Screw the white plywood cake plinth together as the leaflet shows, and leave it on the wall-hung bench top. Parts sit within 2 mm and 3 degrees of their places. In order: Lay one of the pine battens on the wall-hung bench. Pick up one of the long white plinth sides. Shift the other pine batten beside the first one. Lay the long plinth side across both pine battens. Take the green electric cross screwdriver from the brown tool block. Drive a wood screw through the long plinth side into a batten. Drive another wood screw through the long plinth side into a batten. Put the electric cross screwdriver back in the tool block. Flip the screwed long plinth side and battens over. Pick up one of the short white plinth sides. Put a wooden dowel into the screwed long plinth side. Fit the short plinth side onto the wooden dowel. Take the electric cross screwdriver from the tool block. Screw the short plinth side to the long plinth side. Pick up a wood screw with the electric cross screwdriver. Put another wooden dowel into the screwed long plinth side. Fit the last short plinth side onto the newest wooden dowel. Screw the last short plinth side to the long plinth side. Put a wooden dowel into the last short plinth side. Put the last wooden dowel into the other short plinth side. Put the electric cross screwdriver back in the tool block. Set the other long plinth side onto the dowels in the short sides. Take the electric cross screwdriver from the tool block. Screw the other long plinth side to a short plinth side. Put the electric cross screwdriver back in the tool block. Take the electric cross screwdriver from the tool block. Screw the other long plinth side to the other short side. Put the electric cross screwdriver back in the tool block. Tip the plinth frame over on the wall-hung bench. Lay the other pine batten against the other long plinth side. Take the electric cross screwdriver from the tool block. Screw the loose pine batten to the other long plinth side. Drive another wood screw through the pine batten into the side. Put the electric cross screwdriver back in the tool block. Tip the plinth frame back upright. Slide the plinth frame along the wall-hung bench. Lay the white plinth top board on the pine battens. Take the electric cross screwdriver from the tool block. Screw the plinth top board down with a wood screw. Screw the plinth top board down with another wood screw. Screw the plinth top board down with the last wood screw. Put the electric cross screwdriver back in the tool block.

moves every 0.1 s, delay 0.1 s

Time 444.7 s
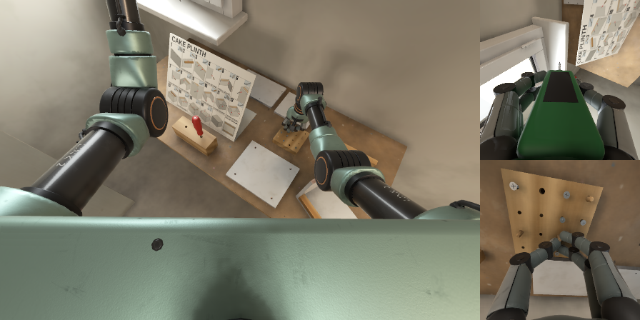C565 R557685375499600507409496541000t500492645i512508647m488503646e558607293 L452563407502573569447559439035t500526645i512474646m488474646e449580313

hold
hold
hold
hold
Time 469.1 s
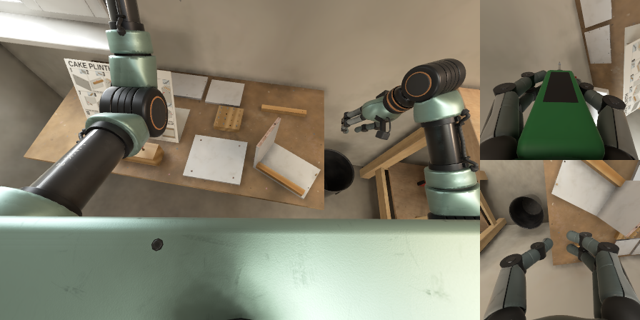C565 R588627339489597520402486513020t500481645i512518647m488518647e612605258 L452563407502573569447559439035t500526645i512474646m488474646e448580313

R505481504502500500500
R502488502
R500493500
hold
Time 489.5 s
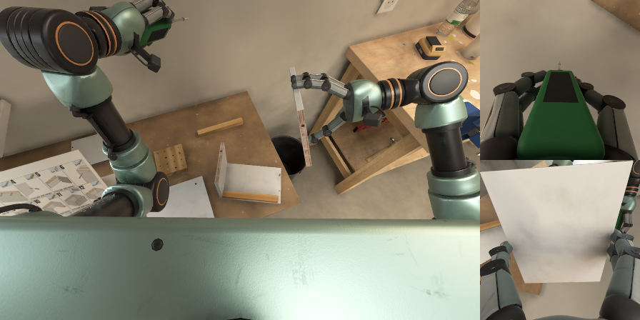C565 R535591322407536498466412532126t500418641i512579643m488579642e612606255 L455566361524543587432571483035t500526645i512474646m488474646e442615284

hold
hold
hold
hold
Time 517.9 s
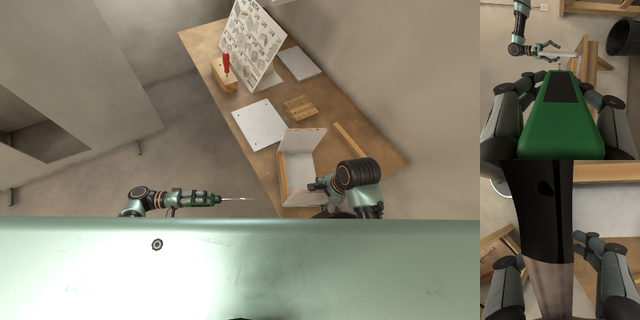C565 R569669294500600500496500600040t500471645i512528646m488527647e580622216 L473671293600501499499600500035t500526645i512474646m488474646e421625229

R500508499
R500509499
R501509498
R501509498
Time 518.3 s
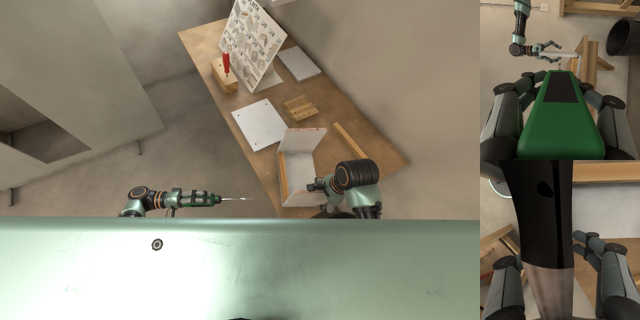C565 R569671295500600501496499600040t500471645i512528646m488527647e580622216 L473671293600501499499600500035t500526645i512474646m488474646e421625229

R501509499
hold
hold
R501508498
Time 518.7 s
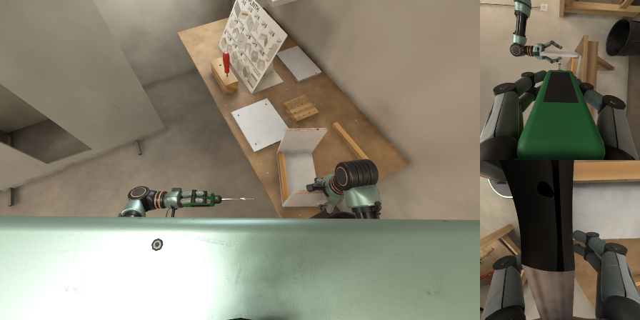C565 R570671295500600501496499600040t500471645i512528646m488527647e579622216 L473671293600501499499600500035t500526645i512474646m488474646e421625229

hold
hold
hold
hold
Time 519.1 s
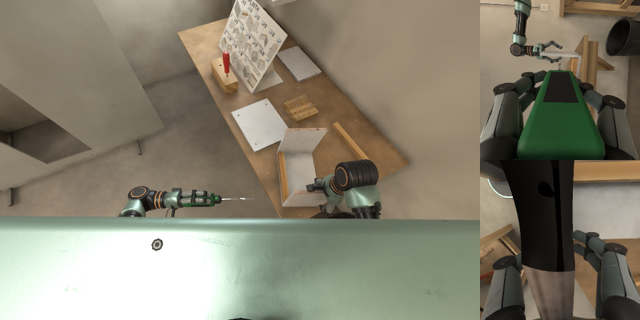C565 R570671295500600501496499600040t500471645i512528646m488527647e579622216 L473671293600501499499600500035t500526645i512474646m488474646e421625229

hold
R501510499
R501511499
R501511498
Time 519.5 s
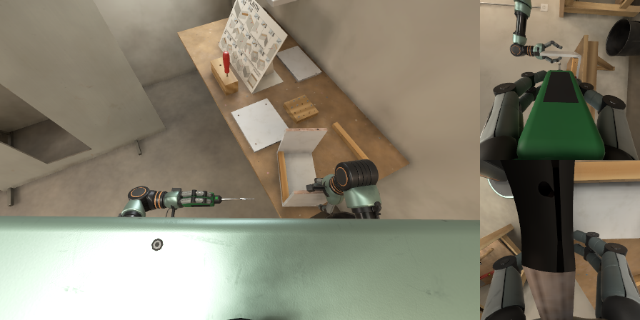C565 R570672295500600501496499600040t500471645i512528646m488527647e579622216 L473671293600501499499600500035t500526645i512474646m488474646e421625229

R501511498
R501512498
hold
hold
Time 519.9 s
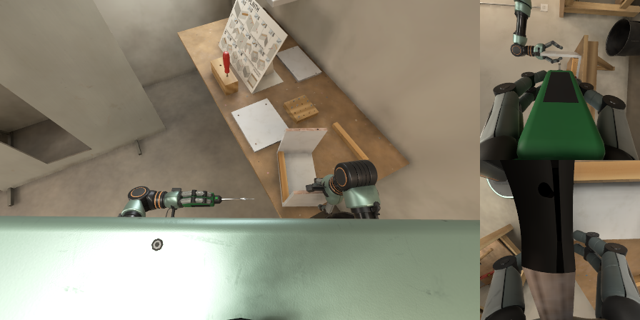C565 R569672295500600502496498600040t500471645i512528646m488527647e579622216 L473671293600501499499600500035t500526645i512474646m488474646e421625230

hold
hold
hold
R501506498
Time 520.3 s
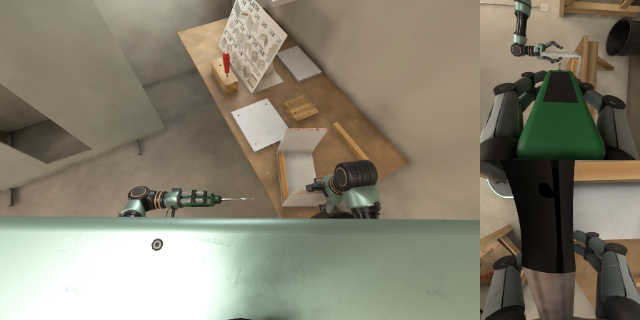C565 R569672295500600501496498600040t500471645i512528646m488527647e579622216 L473671293600501499499600500035t500526645i512474646m488474646e421625230

R500500498
R493497498
R485494499
R480495498
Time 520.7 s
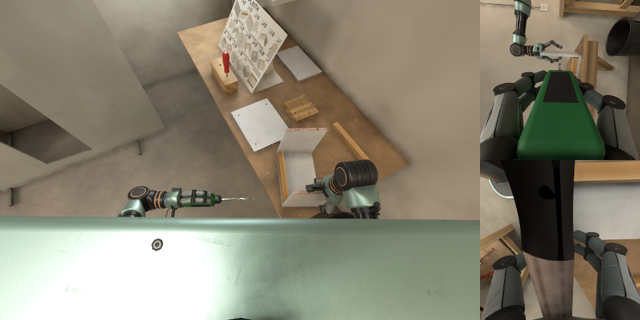C565 R567671294499600500496500600040t500471645i512528646m488527647e573623215 L473671293600501499499600500035t500526645i512474646m488474646e420625229

R479498498500501499500
R482501498
R487504499
R495505500500501500500
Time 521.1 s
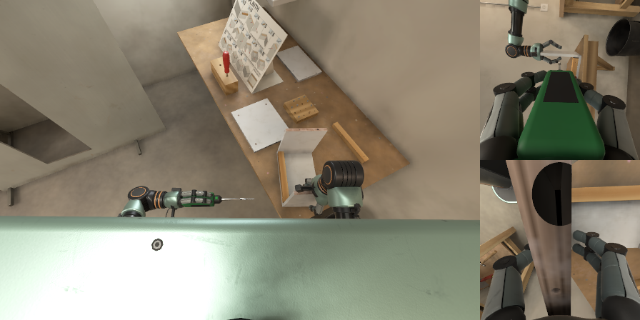C565 R560670294500600500497500600040t500471645i512528646m488527647e560624215 L473671293600501499499600500035t500526645i512474646m488474646e421625229

R499505500
hold
R501503499
R501503499
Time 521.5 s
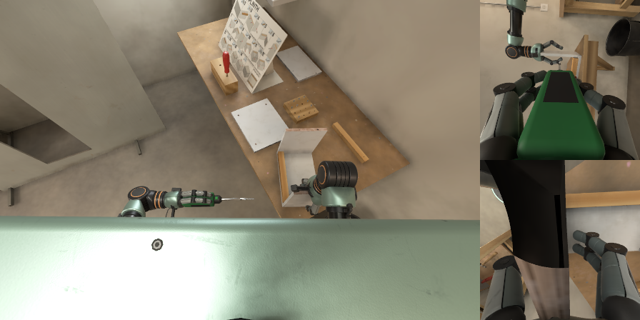C565 R558672294500600500498500600040t500471645i512528646m488527647e556624216 L473671293600501499499600500035t500526645i512474646m488474646e421625229

hold
hold
hold
Rt500502500i500498500m500497500
